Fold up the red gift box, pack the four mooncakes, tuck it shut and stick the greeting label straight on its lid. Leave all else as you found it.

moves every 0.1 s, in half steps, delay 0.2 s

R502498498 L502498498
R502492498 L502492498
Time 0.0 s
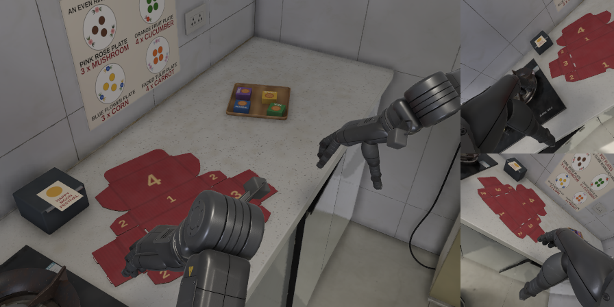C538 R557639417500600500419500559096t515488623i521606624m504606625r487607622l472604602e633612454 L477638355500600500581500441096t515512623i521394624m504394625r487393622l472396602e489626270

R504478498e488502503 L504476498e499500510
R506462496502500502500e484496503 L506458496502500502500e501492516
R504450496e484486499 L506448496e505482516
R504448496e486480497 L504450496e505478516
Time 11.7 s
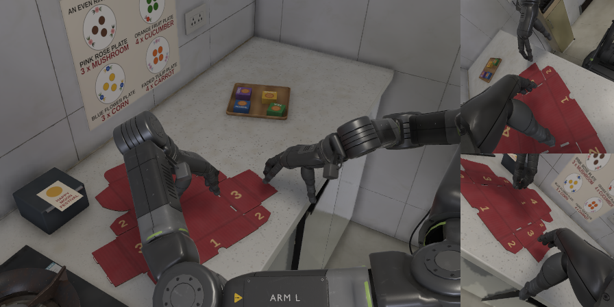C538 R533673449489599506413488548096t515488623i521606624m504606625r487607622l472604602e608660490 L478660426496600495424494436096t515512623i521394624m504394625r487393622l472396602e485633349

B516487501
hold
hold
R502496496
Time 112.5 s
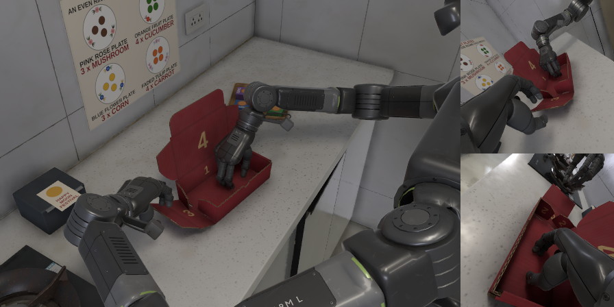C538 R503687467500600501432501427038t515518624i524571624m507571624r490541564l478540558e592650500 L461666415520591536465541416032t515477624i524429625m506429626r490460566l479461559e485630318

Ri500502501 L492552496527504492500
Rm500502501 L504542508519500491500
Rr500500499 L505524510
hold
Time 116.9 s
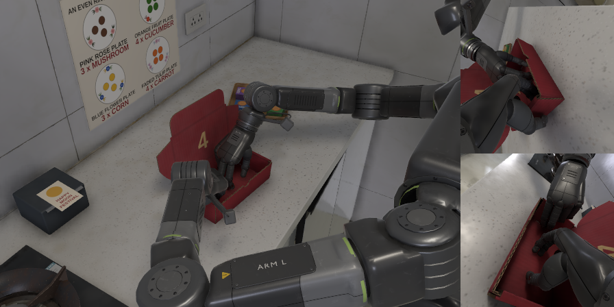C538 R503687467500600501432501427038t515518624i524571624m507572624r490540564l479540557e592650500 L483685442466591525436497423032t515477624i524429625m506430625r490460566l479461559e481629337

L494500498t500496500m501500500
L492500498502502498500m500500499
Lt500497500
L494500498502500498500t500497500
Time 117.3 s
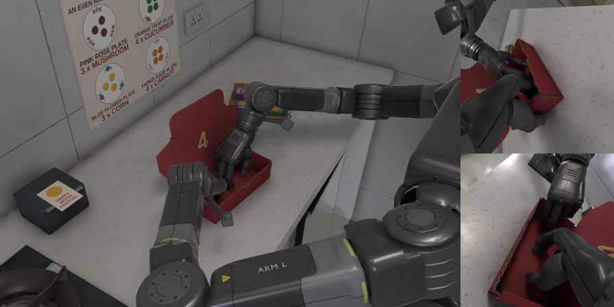C538 R503687467500600501432501427038t515518624i524571624m507572624r490540564l479540557e592650500 L482685441468591527435500424026t515471624i524429626m507432626r490460566l479461559e481629336

L494498498t500497500
L494498498502502498500t499497500m500501500
Lt499497500m500501500
Lt500497500
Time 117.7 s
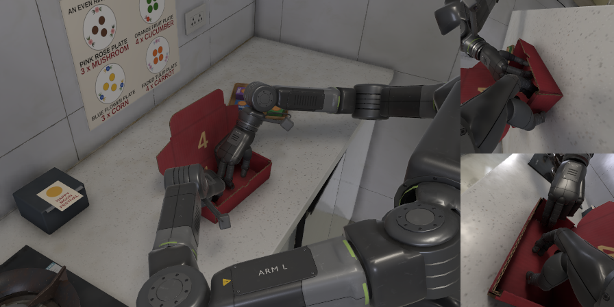C538 R503687467500600501432501427038t515518624i524571624m507572624r490540564l479540557e592650500 L482684441468590528435501424023t516468624i524428626m506431625r490460566l479461559e481629335

Lt500497500m500501500
Lt500496499i499506499m500504499r500500499
Lt502484494i499512497m500510496r500500497l500500498
Rl500500501 Lt503474488i498517495m499515494l501500497
Lt503472486i498515495m499513494r500500497
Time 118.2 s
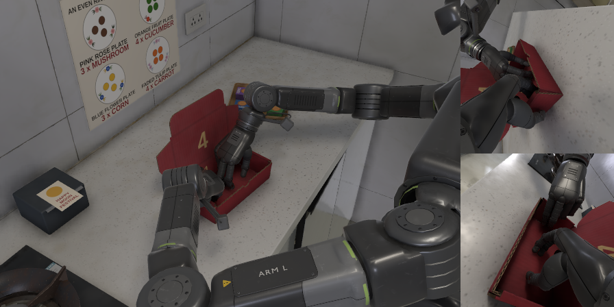C538 R503687467500600501432501427038t515518624i524571624m507572624r490540564l479540557e592650500 L481684441469590529434502425019t515465624i524430626m506432625r490460566l478461559e481629334

L502498502t503473487i499511497m500510496r500500497l501499497
Ri500503501 Li499506499r500500497
Rt500503500 Li499507498r500500497l500499498
Rm500503501r500500501 Lt503475488i499508498m499510497r500500497l500500498
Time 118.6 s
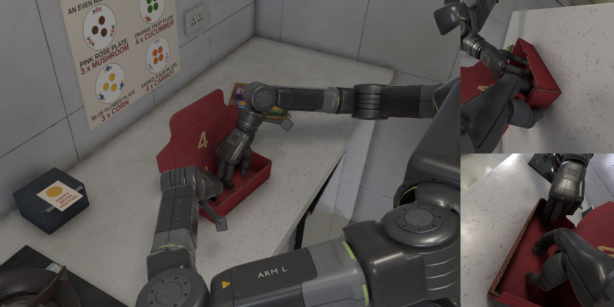C538 R503687467501600501432501427038t515517624i524570624m506571624r490540564l479540558e592650500 L481685440469590529434501424004t515459622i523440623m506440622r490460562l479461556e481629334

Li499509497l500500498
Lr500499497l500499498
L502498504500502492500t502480491i499506498m500507497l500499498
L498498500505508482500t501484494i500504499m500505498
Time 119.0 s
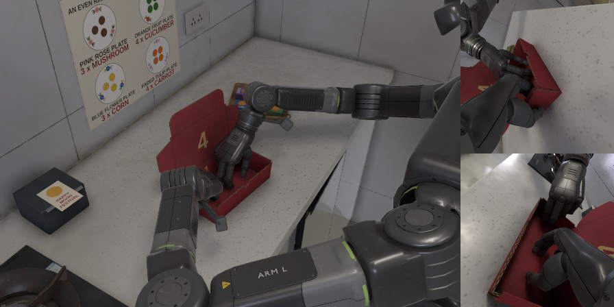C538 R503687467500600501432501427038t515517624i524571624m506571624r490540564l479540558e592650500 L481685440469590529434502425004t515459622i523440624m506440624r490460559l479460553e481629334

L494500500502508474500t501487496i500502500m500504499r500499499l500499499
L494506502492504471500t501490496i500501500m500503499e499506520
L496512506482502473500t500494497i500501499m500502499r499499499
L496518506477500475500i500502499m500503499r499499499
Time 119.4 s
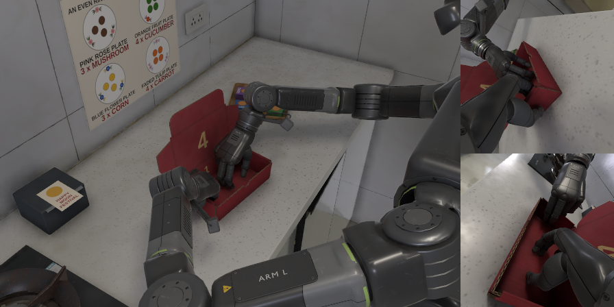C538 R503687467500600501432501427039t515518624i524571624m507571624r490540564l479540558e592650500 L480685440482593531432511427005t515458623i523438625m506438624r490459557l478458551e482631335

L496522506481500479500i500501500r500499500
Li500500501m500501500r500499500
Lt502492498i499501500
Rt501503501r500500499 Lt502492498
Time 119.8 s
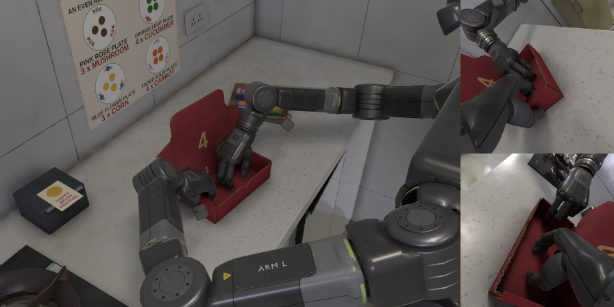C538 R503687467500600501432501427039t515518624i524571625m506572625r490540564l479540558e592650500 L481684440495598521433513426006t514461623i524439624m506439624r490457555l478458551e481631341

hold
Rt501503500l500500499 L496524502492498498500t502494499
L496524502490498499500t500498499
Rt500502500 L496524504486496503500t500501500i500499500m500499500
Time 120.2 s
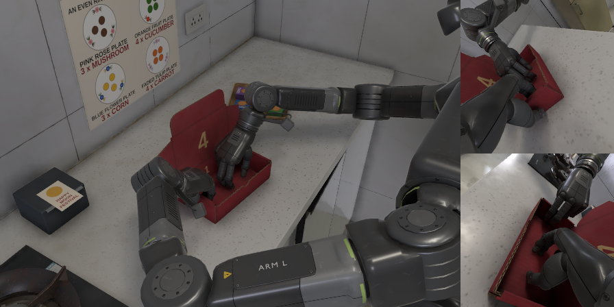C538 R503687467500600501432501427038t515519624i524572625m506572625r490540564l479540558e592649500 L481684440496598521433513427006t514461623i523439624m506439624r490457555l478458551e481631341

Rr500500501l500500501 L498526504484496505500t500501500i500498500m500498500
L498526502486498505500t500502500i500497500m500497500
Lt500502499i500497500m500497500r500500501
Lt500508500i500494501m500494501r500501502l500501501
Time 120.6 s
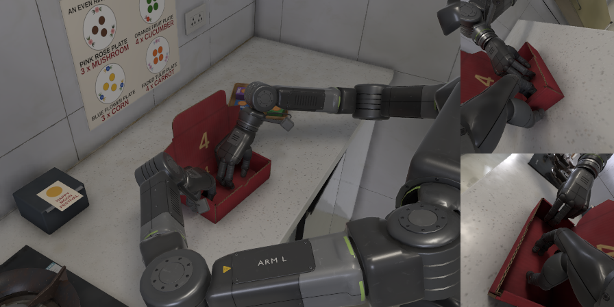C538 R503687467500600501432501427038t515518624i524571625m506572625r491540564l479540557e592650500 L481685440492598516434507425009t514463624i523438624m506438624r490457554l478458551e481630343

Rt500501500 L496522498494498498500t500517500i501489501m500489501r500501504
L496520498t501515501r500501508l501502505
L496504498492500498500i501495500m500495500r500504511l501501504
L496482498490500495500r500502514l501501506
